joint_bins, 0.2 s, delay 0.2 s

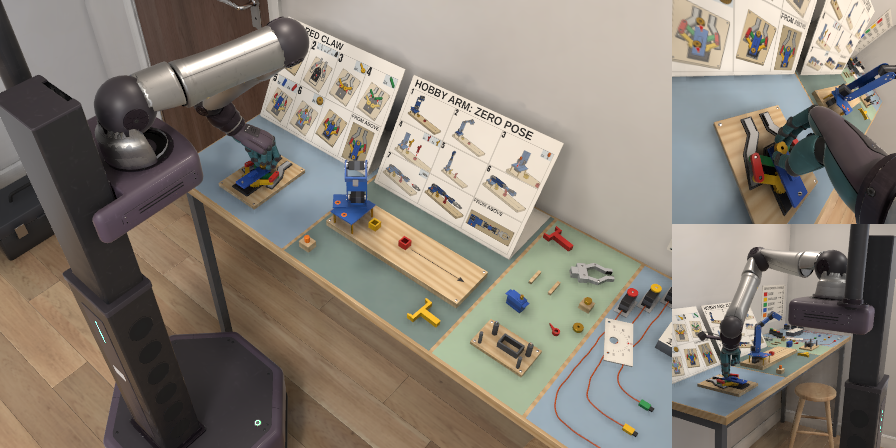R joints 15 87 45 110 59 -82 -19, 433 78 50, 0 0 -100, 59 -81 0, 13, tips 16 32 124, 24 58 125, 6 61 125, -10 40 63, -21 39 57. Torso joints 863. Base. Camera -442 -1038 1248, 50 49 -72, 68 -74 -3

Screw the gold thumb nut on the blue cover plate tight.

131 142 148 97 169 107 167 0 129 133 126 128 126 127 127 126 127 128 128 127 128 128 128 129 128 128 128
